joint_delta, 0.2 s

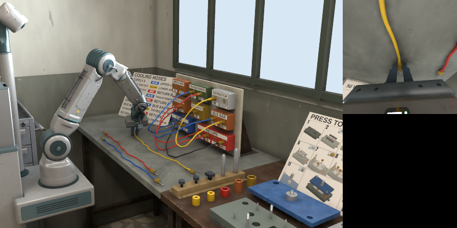R joints 5 28 26 112 32 31 -88, 526 243 15, 10 52 -85, -98 19 0, 15. Torso joints 380. Base. Camera -266 -1459 611, 50 83 -25, 86 -51 0

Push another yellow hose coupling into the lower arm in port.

R489470488489489531537485 B500500500
